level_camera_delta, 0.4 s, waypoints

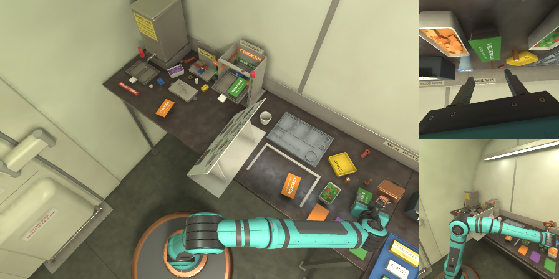R 578 1062 262, 47 59 66, -86 13 50, 66. Base. Camera 2041, -6 88 47, 100 6 0

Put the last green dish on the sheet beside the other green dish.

R507537514505500514500 B500500500
